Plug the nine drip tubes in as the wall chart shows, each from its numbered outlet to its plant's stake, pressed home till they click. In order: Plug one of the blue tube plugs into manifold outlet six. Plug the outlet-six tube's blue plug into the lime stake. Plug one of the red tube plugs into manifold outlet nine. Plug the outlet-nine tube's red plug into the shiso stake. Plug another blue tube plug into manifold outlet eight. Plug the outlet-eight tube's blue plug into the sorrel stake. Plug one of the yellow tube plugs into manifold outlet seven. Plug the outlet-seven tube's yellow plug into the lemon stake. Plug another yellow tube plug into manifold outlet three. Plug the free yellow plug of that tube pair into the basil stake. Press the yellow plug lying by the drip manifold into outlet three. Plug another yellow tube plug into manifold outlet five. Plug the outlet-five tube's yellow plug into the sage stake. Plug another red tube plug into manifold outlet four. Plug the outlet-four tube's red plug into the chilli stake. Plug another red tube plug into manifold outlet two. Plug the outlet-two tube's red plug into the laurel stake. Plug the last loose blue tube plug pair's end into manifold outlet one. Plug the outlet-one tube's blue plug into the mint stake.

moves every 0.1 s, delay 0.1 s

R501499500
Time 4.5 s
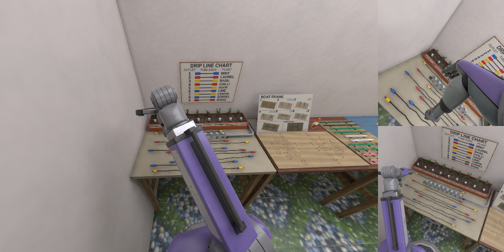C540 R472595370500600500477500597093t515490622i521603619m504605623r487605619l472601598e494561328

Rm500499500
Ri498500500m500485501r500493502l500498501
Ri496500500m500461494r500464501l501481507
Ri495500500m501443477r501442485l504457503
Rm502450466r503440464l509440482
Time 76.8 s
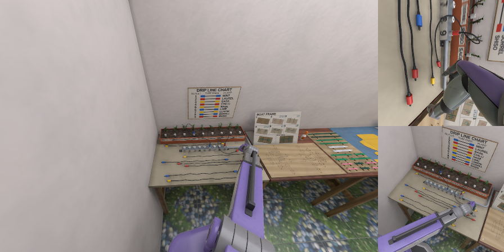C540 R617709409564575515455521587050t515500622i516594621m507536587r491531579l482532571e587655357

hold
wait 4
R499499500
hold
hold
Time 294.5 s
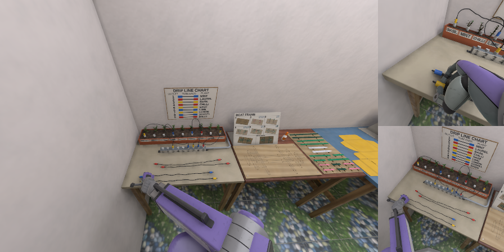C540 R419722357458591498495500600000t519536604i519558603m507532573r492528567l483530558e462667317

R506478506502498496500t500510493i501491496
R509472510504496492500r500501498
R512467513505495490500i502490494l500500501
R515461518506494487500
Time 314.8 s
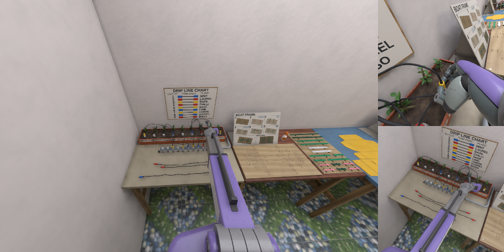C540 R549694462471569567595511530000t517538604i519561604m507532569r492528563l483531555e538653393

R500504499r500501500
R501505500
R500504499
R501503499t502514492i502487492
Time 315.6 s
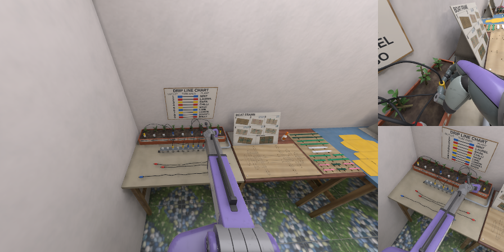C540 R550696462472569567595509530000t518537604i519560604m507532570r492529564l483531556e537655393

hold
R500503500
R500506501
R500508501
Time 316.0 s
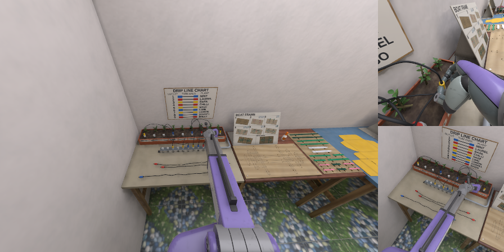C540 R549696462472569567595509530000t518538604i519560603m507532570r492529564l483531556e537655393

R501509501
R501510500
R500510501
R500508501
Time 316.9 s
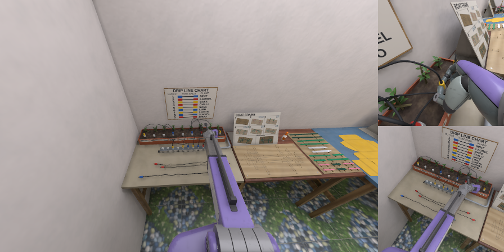C540 R549697465472569567595509531000t518537604i519559603m507532570r492529564l483531556e537656396

Rt500501497i500499499m500501507r499501506l500500505
R500500500t499492500i498509502m500503514r499502511l500500511
Rt499491500i498510503m500502509l500501511
Rt498489502i498510503r500501507
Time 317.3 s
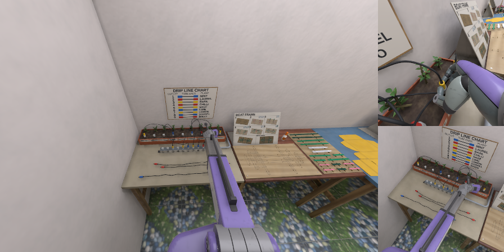C540 R549698462472569567595509530001t517533603i518564604m507533580r492530573l483531564e537657394

Rt500494501i499504501m499501503r500501503l500502504
Rt501498500l500501502
Ri500499499m500501503l500501502
Rm500501503
hold
Ri500499500m500501502
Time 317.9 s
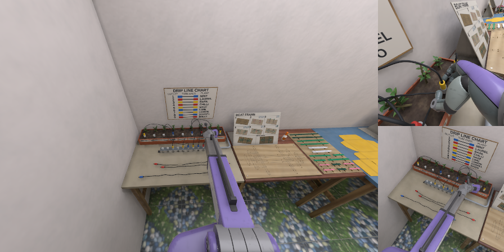C540 R549698462472569567595509530012t518526604i517569605m506536586r491532578l482532570e537657394

Rm500501501
hold
R502493497
R503483492
R505469488t500501500i500499500
R506455486t500504499i501495498m500500498r500499498l500500499
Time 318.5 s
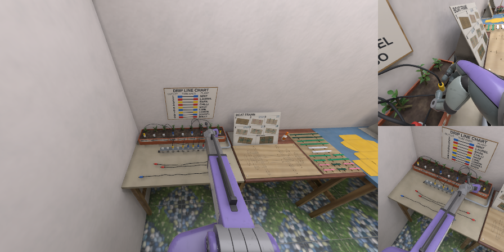C540 R550694461472569567595509530011t518526604i517569605m506536587r491532578l482532570e537655392

R503447487500497499500t500501500i500499500m500501500r500499500l500500501
R496444489499491498500m500500501l500500501
R483454487498486497500
R467470480498484496500
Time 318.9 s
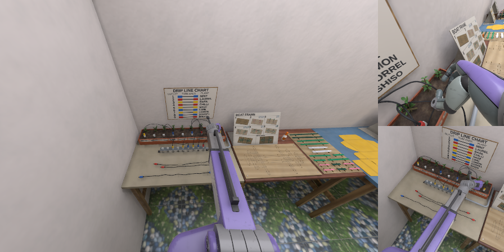C540 R550674456469570564593507537009t518528604i518568605m506536587r491531579l482532571e539639387

R453485473498484496500r500500499
R448494470498484496500
R447497469498484497500
R448500470497484497500
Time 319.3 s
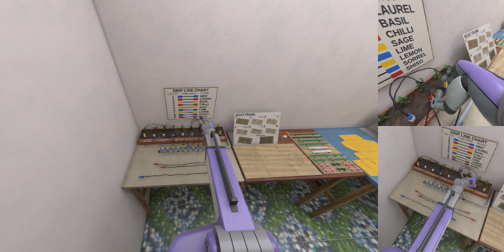C540 R532669446461574554583504555010t518527604i517568605m506536587r491531578l482532571e532631377

R448502470497484497500
R448505470497484496500
R447507470498484496500
R448509470498484496500
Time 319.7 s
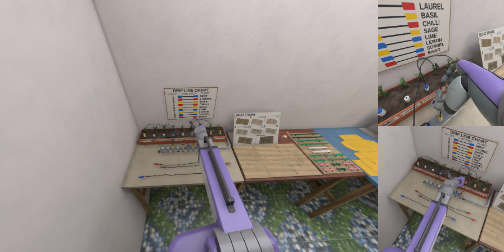C540 R511670434455578543571502571010t518527604i517568605m506536587r491531578l482532571e522630367

R448512470497483497500
R449514471497483497500
R448517471497483497500
R450519472497484496500
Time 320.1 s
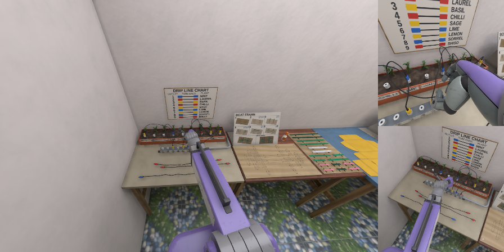C540 R491675422451582530554501584010t518527604i517568605m506536587r491531578l482532571e511632359

R451522472497484496500
R451525473497484497500
R452526473497484497500
R453528474497484497500
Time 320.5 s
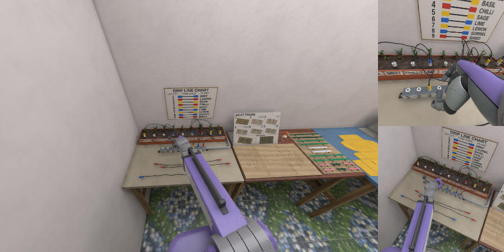C540 R472683412451585518535501594010t518527604i517568605m506536587r491531578l482532571e500637353

R454530474497484496500
R455533475497484496500
R456535476497484496500
R458537477497484497500
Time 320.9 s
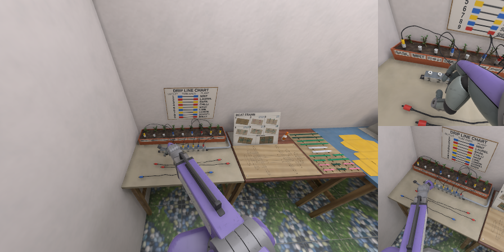C540 R452697400454589503513503599010t518527604i517568605m506536587r491531578l482532571e487647349

R463536480497486497500
R471533484497488498500
R480529489498492498500
R487523493
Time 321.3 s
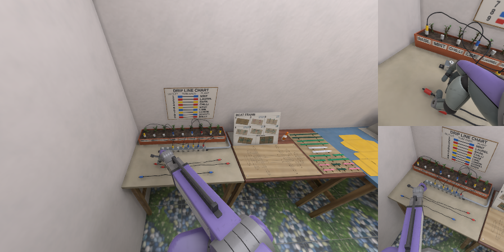C540 R441709394457590494498506600010t518527604i517568605m506536587r491531578l482532571e480655349

R493516496
hold
R500502499
hold
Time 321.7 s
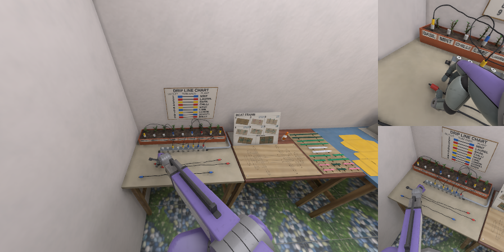C540 R438715392458591493496506600010t518527604i517568605m506536587r491531578l482532571e477660349

hold
R497507500500504500500
R494515500500508501500
R492519499500510501500
R495517499501509500500
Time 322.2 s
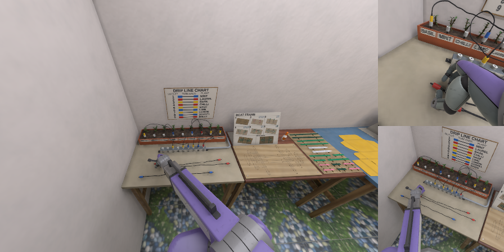C540 R436718393457590495502506600010t518527604i517568605m506536587r491531578l482532571e475663348

R497514499500506500500
R498511500500503500500
R500506500
hold
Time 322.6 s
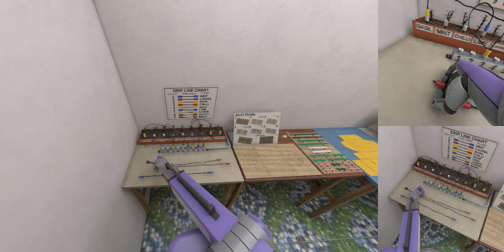C540 R435723393457590499510506599009t518527604i518566604m506536587r491531578l482532571e471668347

Rt500503500i500498501
Rt500505500i500497501
R500503499
R500503499t500503500i500497501
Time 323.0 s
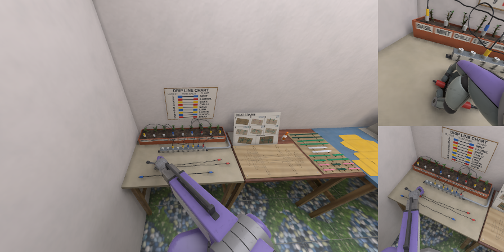C540 R434723393457590499510506599005t518531604i518564603m506536587r491531578l482532571e471668347

Rt500502500i500497501
Rt500502500i500497501
Rt500503500i500497501
Rt500503500i500499501
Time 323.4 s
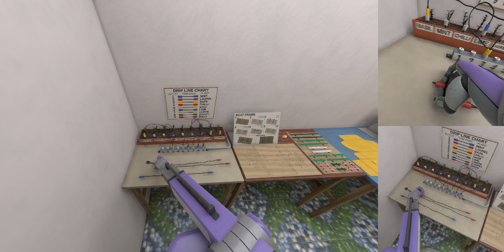C540 R434723395457590499509506599000t518533603i519560603m506536587r491531578l482532571e470667349

Rt500507497i501494498m500500498r500500498l501500499
Rt502515492i503487492m500498496r500499496l502499497
Rt502521486i504481486m500498496r500499496l502499496
Rt502520487i504482487m500498496r500499496l502499496
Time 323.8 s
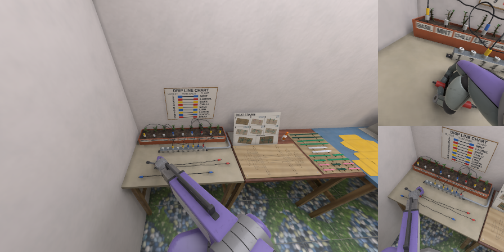C540 R434723395457590499509506599000t518535603i519558602m506535584r492531576l482531568e470667349

Rt502522486i504481487m500498496r500499496l502499496
Rm500498496r500499496l501499496
Rt502522485m500499496r500499496l501499496
Ri504481486m500499496r500499496l501500497
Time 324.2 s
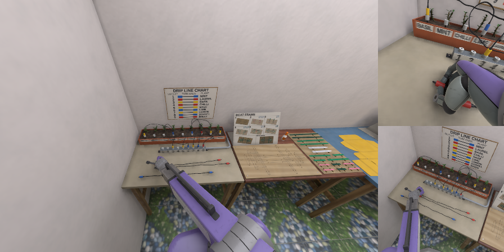C540 R434723395457590498509506599000t518536604i519558602m507533580r492529572l483530563e470667349

Rm500499496r500499496l501500497
Rm500499496r500499496
R501498501
R501494501m500500497r500500496l500501499
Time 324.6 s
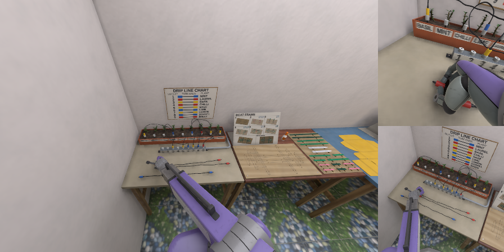C540 R434722395457590498509506599000t518536604i519558602m507532575r492528568l484530559e470667349

R501489501
R502485501500500499500t502518486i503484489m500500497r500500496l500501499
R504480502500500497500t501514490i502488493m500500496r500500496l500500498
R504475503500499494500t501510493i502491496l500501498
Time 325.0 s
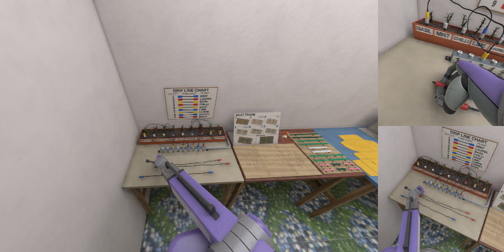C540 R435720393458591498510506599000t518536604i520558603m507532572r492528565l483531557e471665347

R506468504500499490500i501491495m500501498
R507461506500498487500l501500501
R509453508500498483500t501511492i500489493m500501500
R511448510500498480500t502514491i502487492
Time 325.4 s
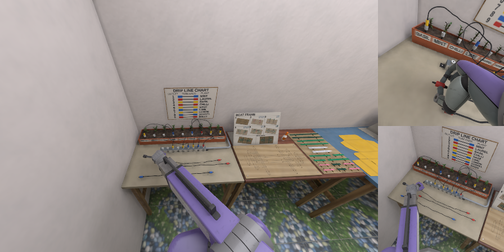C540 R437707395471596498509505599000t518536604i519559604m507532569r492528563l483531555e469654348

R513444512500498478500t502516489i503485490
R516444514500497478500t502518487i503483488
R518445516500497478500t503520485i505482486r499501499
R520448518500497478500t503522484i505480485
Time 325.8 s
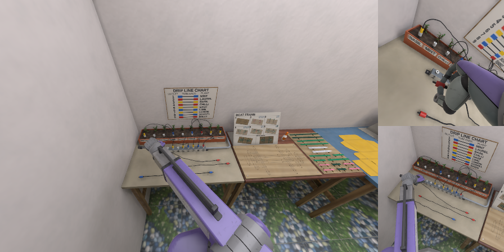C540 R445684400502600497506503600000t518536604i519558603m507532569r492528564l483531556e461631354

R523451520500497478500
R527454523500497477500
R532460526500498477500t503522483r500500499
R536468530500498477500
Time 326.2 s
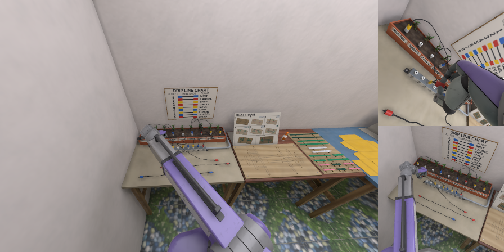C540 R453668407527596497503502600000t518536604i519558603m507532569r492529564l483531556e458620360

R540483533500497478500
R542499534500497478500
R539519531500497477500
R533535527501497477500
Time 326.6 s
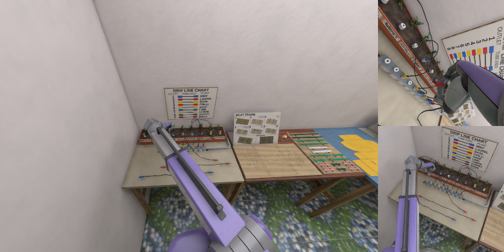C540 R471664421557582498500502600000t518537604i519558603m507532569r492529564l483531556e460620373

R524548520501497477500
R517555514501497478500
R510560508500497478500
R506560505500497479500
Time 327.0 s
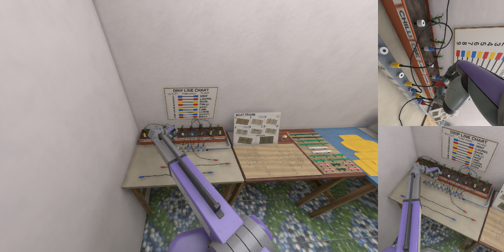C540 R479680427576565501498502600000t518537604i519558603m507532569r492529564l483531556e458637378

R503553502500497481500
R502545501500498485500
R501534500500498491500t503523483i505480484
R501524500500499496500
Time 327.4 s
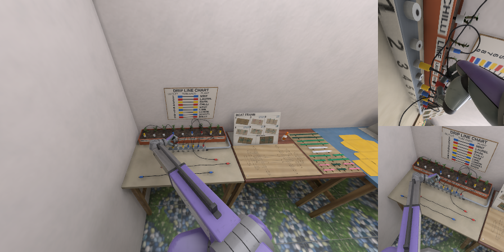C540 R480699429589545503495503600000t518537604i519558603m507532569r492529564l483531556e453663379

R501513499
hold
Rt502520486i504482488
R501499499t501515490i503486491m500499499r500500498l500500499
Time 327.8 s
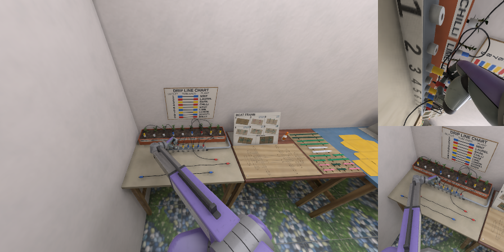C540 R480705428590543504494503600000t518537604i519558603m507532570r492529564l483531556e452670379

Rt501511493i502489494
R501499499501500499500i502489494l500501500
R500499499502500498500l501500501
R499500499502500498500m500501501l501500502
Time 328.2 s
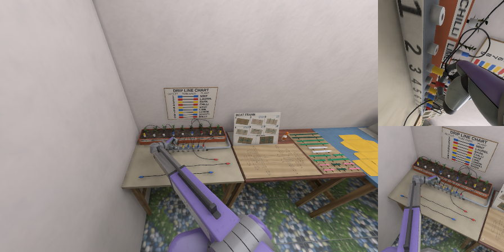C540 R480705428590543504495502600000t517536605i523558604m507532569r492529563l483531555e452671379

R500501499
R501503499
R501505499
R501505499
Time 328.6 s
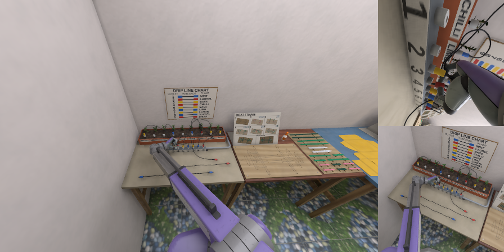C540 R480705428591541504495501600000t516536605i524557603m507533570r492529563l483531556e451672379

R501504499t503513491i497489493r499500500
Rt504515490i498487491
Rt505517489i499485490
Rt506519487i501483488
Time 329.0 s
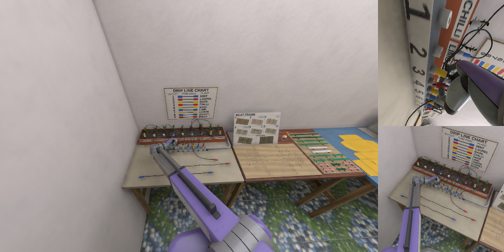C540 R479706428591541504495501600000t514537605i521558603m507533570r492529564l483531556e451673379

Rt507521484i504481486
Rt507523482i505480484
hold
R501500500
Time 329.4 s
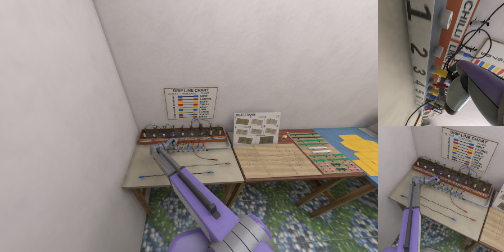C540 R479706428591541504495501600000t513537605i519557603m507533570r492529564l483531556e451673379

R501496500
R502494500
Ri504481485
Rt506519486i503484489r500500498
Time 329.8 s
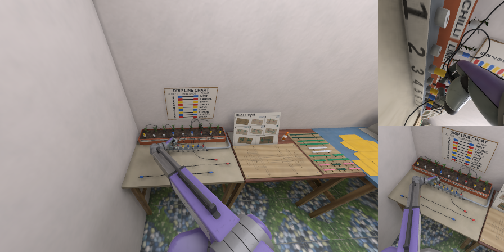C540 R480705428591541504495501600000t514537605i519557603m507533570r492529564l483531556e451672379

Rt505514490i502488492m500499499l500500499
Rt505512492i502490494
Rl501500500
Rl501500501
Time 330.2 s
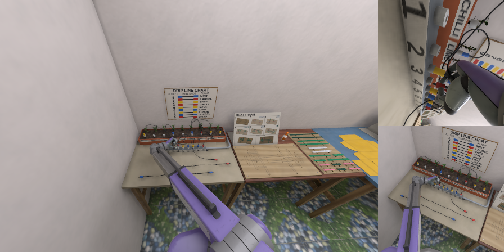C540 R480705428591541504495501600000t515536605i519557603m507532569r492528563l482531555e451672379

hold
hold
R499498499505500499500
R498498499510500498500m500501501l501500502
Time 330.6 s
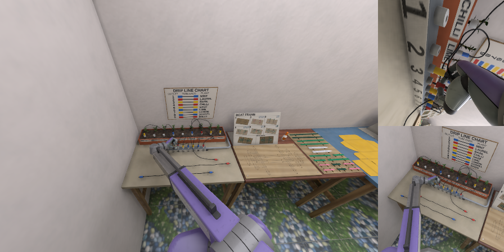C540 R480705428591541505495501600000t516536605i519557603m507532569r492528563l483531555e451672379

R499500499
R501502499504500499500
R502504499
R501505499
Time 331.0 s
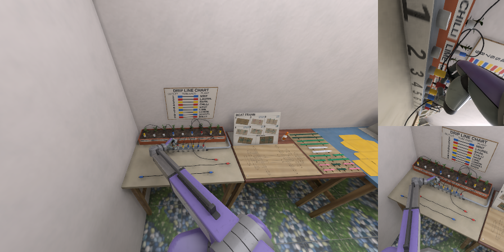C540 R479705428592539508495492600000t516536605i519557603m507533570r492528563l483531556e450675377

hold
R501502500t503515490i502488493r500501500
Rt504517488i503486491
Rt504519486i503484489
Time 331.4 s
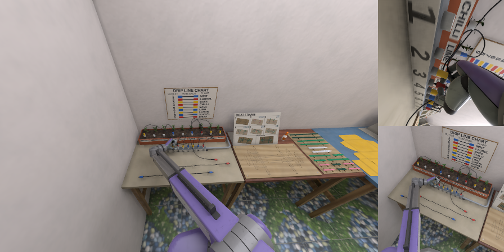C540 R479707428592539508495492600000t516536605i520557603m507533570r492529564l483531556e450677377

Rt504521484i503482487
Rt505523482i504481485
R501501499t505524481i504480484
R502503499
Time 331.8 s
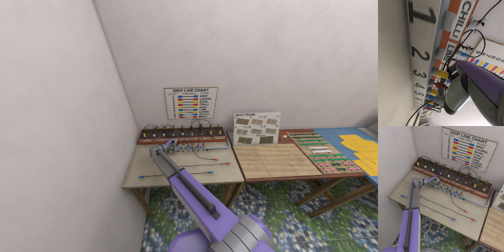C540 R479707428592539508495492600000t515536605i519557603m507533570r492529564l483531556e450677377

R502505500
R503507500
R503508500
R503510499
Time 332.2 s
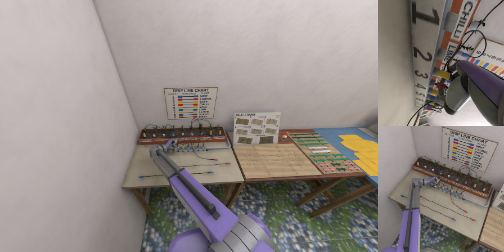C540 R478707431592539509494492599000t514537605i520557603m507533570r492529564l483531556e450677380

R503510499
hold
hold
R503502500
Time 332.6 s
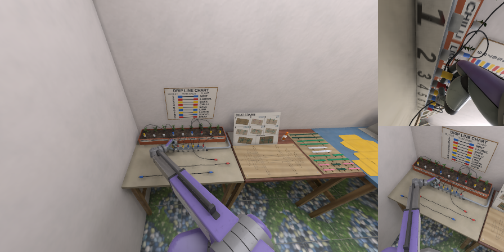C540 R479708431592539509494491599000t514537605i520557603m507533570r492529564l483531556e450678380

R503498500t506523483r499500499l500500501
R503497500t505517488i502486490m500500504r499500502l500500502
Rt503502496i500500499m500501511r499501506l500501509
Rt501493498i497511502m500503511r500500509l500501512
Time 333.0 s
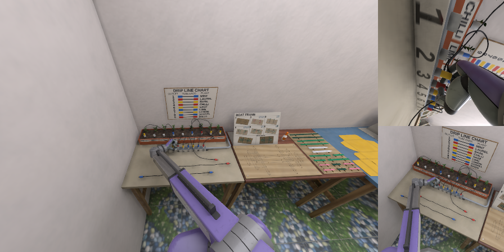C540 R480708428592539508494492600000t516537605i520557603m507533572r492529566l483531558e451678377

Rt500489499i497513503m499504512r500502510
Rt500489501i497512503r500502507
Rt501494501i499505501m500501503r499501503
Rt501499500i500501500m500500502l500501502
